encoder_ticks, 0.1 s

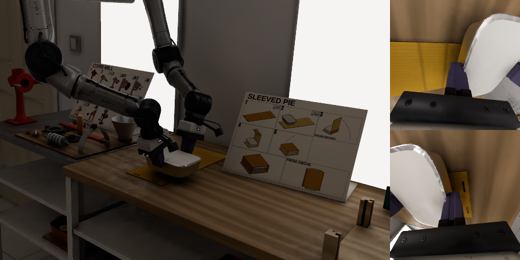R joints 22 15 -56 66 44 -59 35, 423 -62 71, -1 30 -95, 1 -95 -30, 0. L joints 12 7 -32 69 30 -67 23, 420 79 71, 1 -30 -95, 2 -95 30, 0. Torso joints 709. Base. Camera 1306 -999 536, -60 76 -27, 77 63 5
2303,2215,1410,2803,2547,1373,2444,0,2185,2132,1679,2828,2387,1280,2313,0,709,0,0,2048

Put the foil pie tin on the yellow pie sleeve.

2305,2213,1411,2803,2550,1373,2441,0,2188,2129,1679,2828,2389,1281,2313,0,710,-38,-1,2048
